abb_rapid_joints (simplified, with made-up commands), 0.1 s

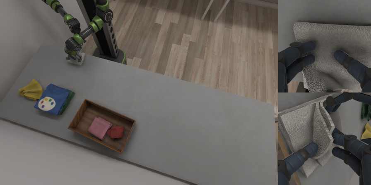R joints -61 -22 105 -11 -77 66, 322 -31 831, 79 -4 -62, 62 -3 79, 20, tips 0 -19 145, 12 18 146, -12 18 146. L joints -28 -5 92 37 -68 111, 385 -8 810, 0 0 -100, 4 -100 0, 28, tips 0 23 146, 12 -22 147, -12 -22 146. Torso joints 727. Base. Camera 894 734 1835, -33 -9 -94, -28 96 1
T_ROB_R: MoveAbsJ [-60.9,-22.4,104.6,-11.1,-77.2,66.0], v10, fine, tool0;
T_ROB_R: g_MoveTo 20.3;
T_ROB_R: Set_thumb [0.0,-19.0,145.2];
T_ROB_R: Set_index [11.5,18.4,146.5];
T_ROB_R: Set_middle [-11.5,18.4,146.4];
T_ROB_L: MoveAbsJ [-27.7,-5.5,91.9,36.8,-68.4,111.5], v10, fine, tool0;
T_ROB_L: g_MoveTo 27.9;
T_ROB_L: Set_thumb [0.0,23.0,145.6];
T_ROB_L: Set_index [11.5,-21.9,146.5];
T_ROB_L: Set_middle [-11.5,-22.0,146.3];
Set_torso [727.3];
Set_base [0.0,0.0,0.0];

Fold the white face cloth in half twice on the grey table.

T_ROB_R: MoveAbsJ [-59.8,-23.7,105.5,-11.0,-76.7,65.0], v60, fine, tool0;
T_ROB_R: g_MoveTo 19.8;
T_ROB_R: Set_thumb [0.0,-18.9,145.2];
T_ROB_R: Set_index [11.5,18.0,146.4];
T_ROB_R: Set_middle [-11.5,18.1,146.3];
T_ROB_L: MoveAbsJ [-27.6,-5.5,91.6,36.9,-68.3,111.3], v20, fine, tool0;
T_ROB_L: g_MoveTo 30.9;
T_ROB_L: Set_thumb [0.0,24.7,145.3];
T_ROB_L: Set_index [11.5,-23.5,147.6];
T_ROB_L: Set_middle [-11.5,-23.7,146.7];
Set_base [-0.2,0.0,0.0];
